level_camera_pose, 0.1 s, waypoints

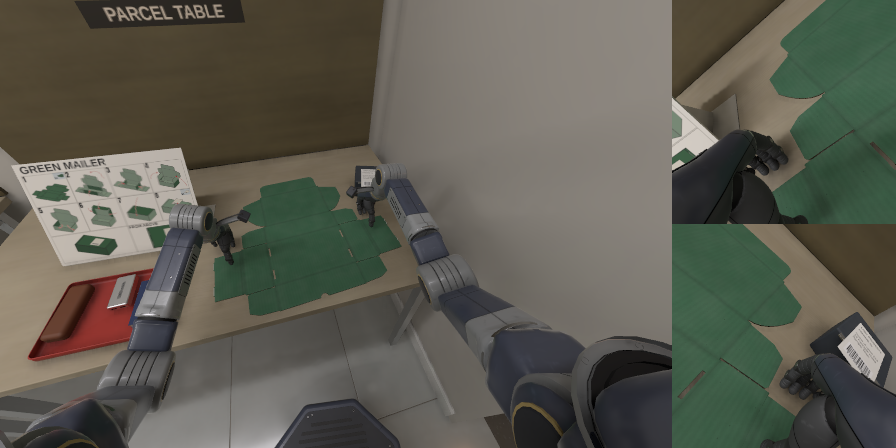R 107 603 591, 6 99 -16, -32 17 93, 62, tips 15 8 125, 21 85 125, 4 86 125, -12 86 122, -28 88 109. L -326 603 439, 6 98 -17, 33 -18 -93, 62, tips 15 -8 125, 21 -85 125, 4 -86 125, -12 -86 122, -28 -88 109. Base. Head -6 47. Camera 1447, 0 73 68, 100 0 0
R527651398506599484468517593062t500500500i500500500m500500500r500500500l500500500 L419651360506598483533482407062t500500500i500500500m500500500r500500500l500500500 B500500500 E500500

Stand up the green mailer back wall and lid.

R527652398505598483468517593063i500500499m500499500 L419652360506599484532483407062i500500499m500501500 B499500500
